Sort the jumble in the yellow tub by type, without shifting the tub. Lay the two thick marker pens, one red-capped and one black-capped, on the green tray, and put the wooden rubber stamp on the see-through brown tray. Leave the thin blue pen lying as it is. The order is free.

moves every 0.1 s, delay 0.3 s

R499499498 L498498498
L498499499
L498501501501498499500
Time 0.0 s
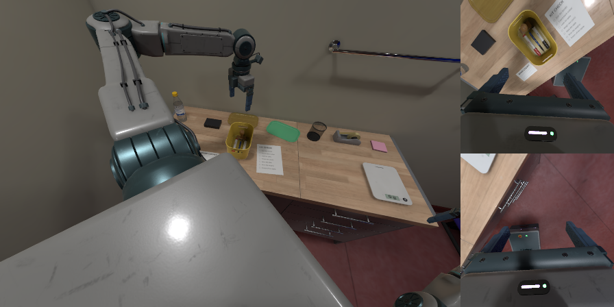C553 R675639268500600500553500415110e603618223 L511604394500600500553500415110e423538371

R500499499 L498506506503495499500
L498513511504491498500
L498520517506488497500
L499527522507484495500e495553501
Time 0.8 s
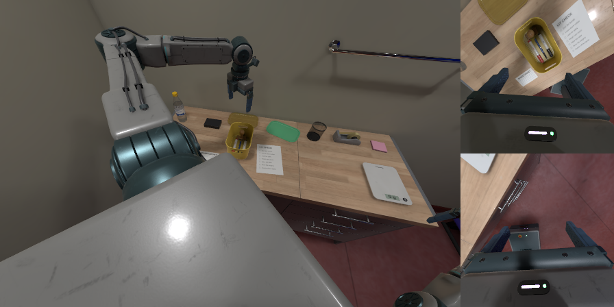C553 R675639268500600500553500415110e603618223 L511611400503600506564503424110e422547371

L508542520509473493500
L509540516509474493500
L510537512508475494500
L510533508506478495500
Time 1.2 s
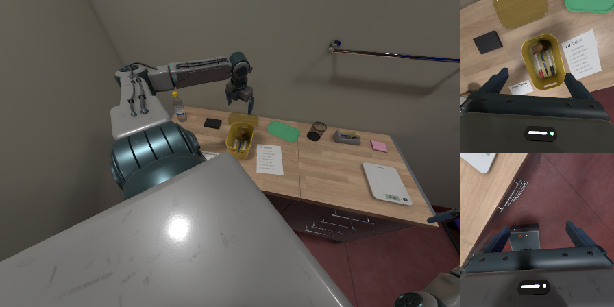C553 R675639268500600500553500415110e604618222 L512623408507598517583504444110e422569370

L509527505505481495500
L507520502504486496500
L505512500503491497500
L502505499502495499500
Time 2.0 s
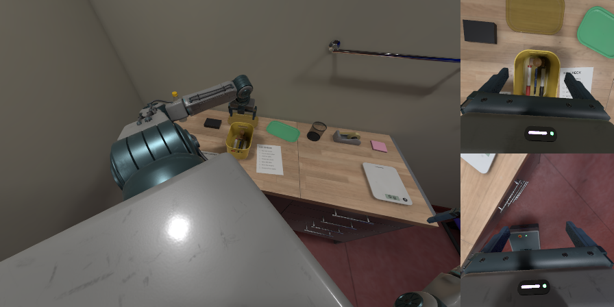C553 R675639268500600500553500415110e603618223 L517639414507595530597500477110e430599363

hold
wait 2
L498497497
L498496497
hold
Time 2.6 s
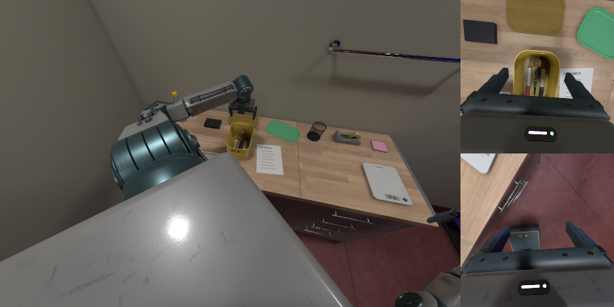C553 R675639268500600500553500415110e603618223 L517640414507595530598500478110e430600363

hold
hold
L500506500500500500497
L501513502
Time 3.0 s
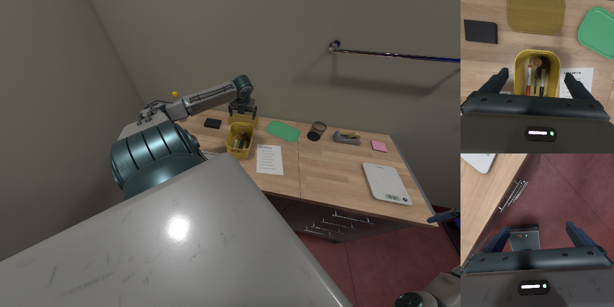C553 R675639268500600500553500415110e603618223 L517639414507595530598500478110e430599363

L502520504500500500497
L502523505500500500497
L502524505500500499497
L502525506
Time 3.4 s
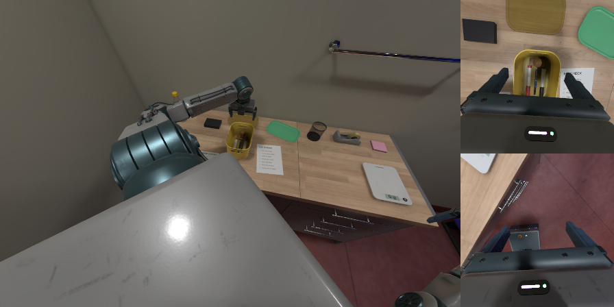C553 R675639268500600500553500415110e603618223 L517641414507595530598500478110e431601363

L502525506500500500497
L502525506
L502526505500500500497
L502529505
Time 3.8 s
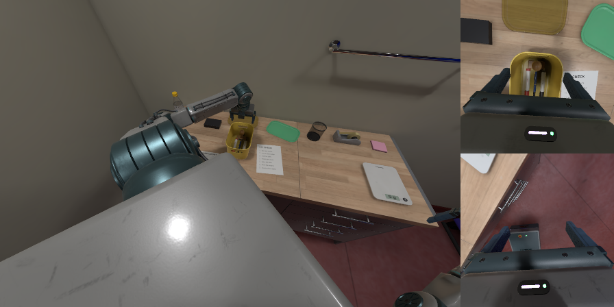C553 R675639268500600500553500415110e603618223 L518649416507595530598500478101e433607360

L502533504501500500497
L501537503
L500539501501500500497
L500539499
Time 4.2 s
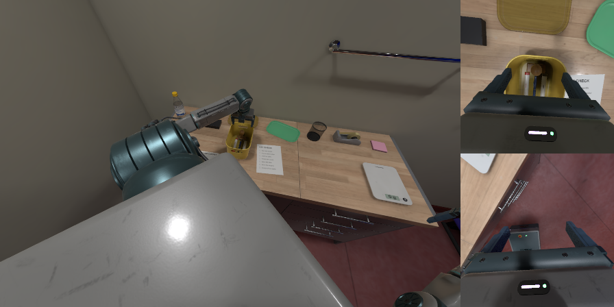C553 R675639268500600500553500415110e603618223 L519658418507595529598500478095e437614357

L500533498500500500497
L500526498
L500516498500500500497
hold
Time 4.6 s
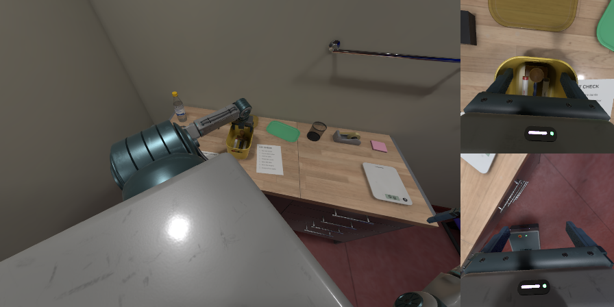C553 R675639268500600500553500415110e603618223 L519671419507595530598500478089e440621352

L499502499500500500497
hold
L499498498500500500497
hold
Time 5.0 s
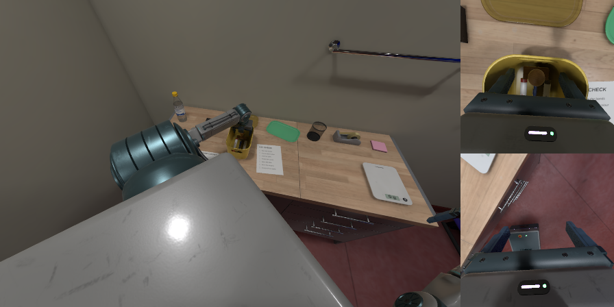C553 R674639268500600500553500415110e603618223 L519676419507595530597500478083e442624349

L499498498501500500497
hold
L500498499500500500497
L500498499
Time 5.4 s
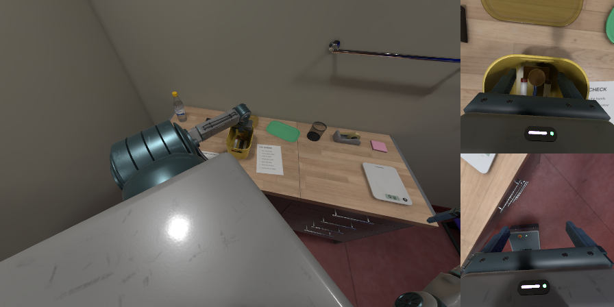C553 R674639268500600500553500415110e603618223 L519676419507595530597500478077e442624349

L500498499500500500497
hold
L499498499500500500497
hold
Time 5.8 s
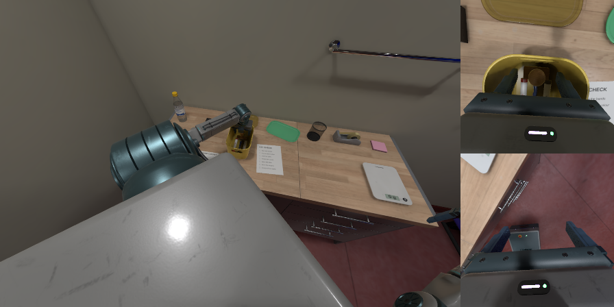C553 R674639268500600500553500415110e603618223 L519676419507595530597500478071e442624349

L499498499500500500497
hold
L500498499500500500497
hold
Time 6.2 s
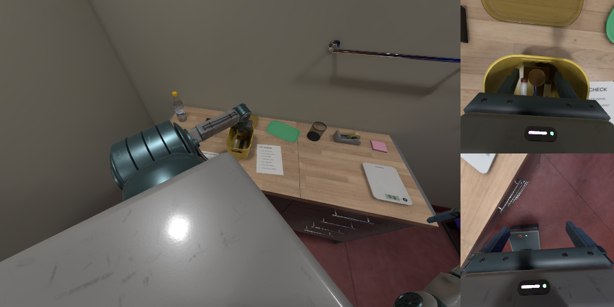C553 R674639268500600500553500415110e603618223 L519676419507595530597500478065e442624349

L500498498500500500497
hold
L500498498501500500497
hold
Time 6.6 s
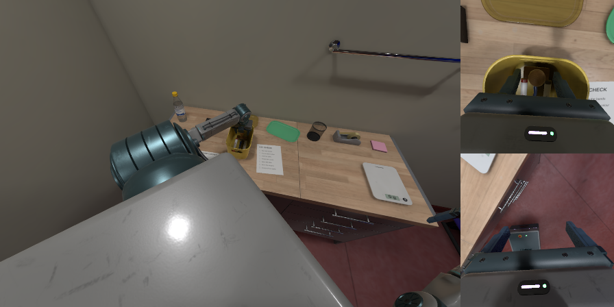C553 R674639268500600500553500415110e603618223 L519676419507595530597500478059e442624349

L499498499500500500497
hold
L499498499500500500497
hold
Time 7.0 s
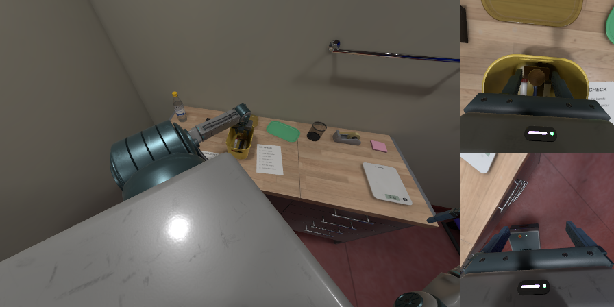C553 R674639268500600500553500415110e603618223 L519676419507595530597500478053e442624349

L500498498500500500497
hold
L500499498500500500497
hold
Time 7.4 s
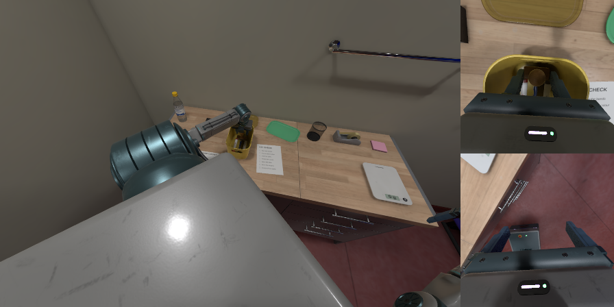C553 R674639268500600500553500415110e603618223 L519676419507595530597500478047e442624349

L499499499500500500497
L499498499
L499498499500500499497
hold
